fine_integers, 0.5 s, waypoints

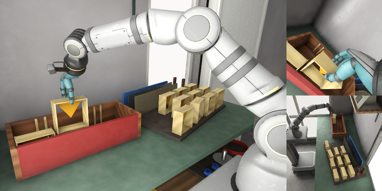R 607 249 218, 2 -1 -100, 100 -2 2, 38, tips 13 13 105, 20 64 106, 5 64 105. Base. Camera -30 439 428, 74 -60 -30, -62 -78 2
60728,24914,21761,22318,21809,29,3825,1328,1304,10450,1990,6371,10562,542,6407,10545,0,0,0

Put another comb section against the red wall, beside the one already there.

60300,25881,13796,22318,21798,43,2377,1396,2010,10363,2002,5905,10457,527,6144,10431,7,15,0
